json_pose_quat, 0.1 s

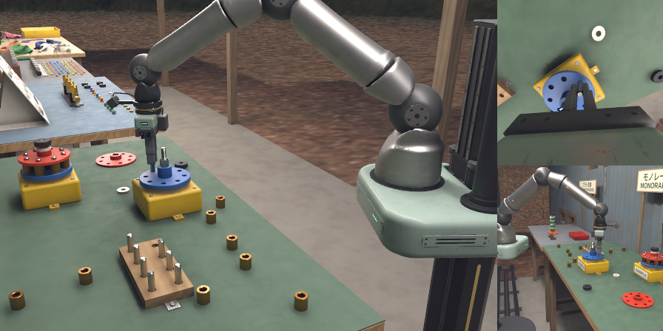R 649 -133 120, 0 0 -100, -4 -100 0, 11. Base. Camera 434 1013 527, -3 -94 -35, -100 3 0
{"arm": {"position": [0.649, -0.133, 0.120], "rotation": [0.001, 1.000, -0.019, 0.000], "gripper": 0.011}, "base": [0.000, 0.000, 0.000]}

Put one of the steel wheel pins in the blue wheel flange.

{"arm": {"position": [0.649, -0.133, 0.112], "rotation": [0.001, 1.000, -0.019, 0.001], "gripper": 0.000}}
